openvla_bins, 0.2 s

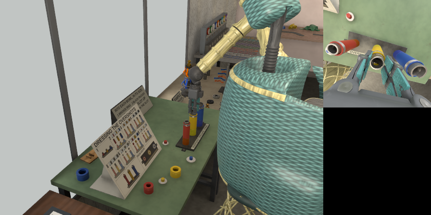R 195 12 1830, 0 88 47, 43 -43 79, 35. Base. Camera 1064, 0 -88 -47

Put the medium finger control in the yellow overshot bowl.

128 131 130 128 128 128 67 128 128 128
